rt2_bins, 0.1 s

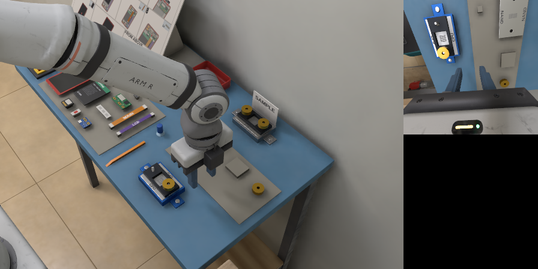R 495 -179 65, 0 1 -100, 100 -10 0, 37. Camera 145 -549 792, 44 47 -76, 73 -69 0

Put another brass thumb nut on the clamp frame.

0 138 119 128 128 128 164 170
